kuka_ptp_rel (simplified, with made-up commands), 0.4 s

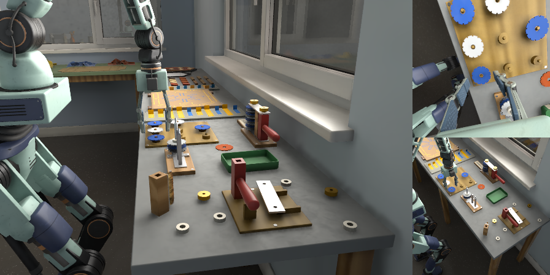R joints 2 31 19 132 -29 20 -48, 368 92 56, 1 0 -100, 100 0 1, 68. Torso joints 336. Base. Camera 366 -1000 384, 15 93 -33, 99 -16 -1

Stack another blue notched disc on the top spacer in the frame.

PTP_REL {A1 -2.91, A2 3.30, A3 -3.38, A4 -0.43, A5 -2.23, A6 -3.32, A7 2.14}
